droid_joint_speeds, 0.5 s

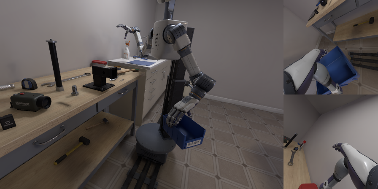R joints 5 49 73 96 -73 96 144, 350 -565 1268, 68 37 -64, 56 31 77, 96, tips 15 -24 115, 21 119 116, 4 119 118, -12 120 114, -28 116 93. L joints -34 11 71 111 61 -79 -51, 153 585 861, -5 8 -100, -99 -10 4, 96, tips 16 20 120, 21 -112 120, 4 -110 124, -12 -110 121, -28 -101 104. Torso joints 771. Base. Camera 491 1075 1229, -24 -89 -39, -97 22 8

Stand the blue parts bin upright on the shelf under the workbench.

[0.00, 0.00, 0.00, 0.00, 0.00, 0.00, 0.00, 0.00, 0.000, 0.000, 0.000, 0.000, 0.000, 0.000, 0.000, 0.000, 0.000, 0.000, 0.000, 0.000, 0.000, 0.000, 0.000, 0.00, 0.00, 0.00, 0.00, 0.00, 0.00, 0.00, 0.00, 0.000, 0.000, 0.000, 0.000, 0.000, 0.000, 0.000, 0.000, 0.000, 0.000, 0.000, 0.000, 0.000, 0.000, 0.000, 0.000, 0.002, 0.002, -0.572]
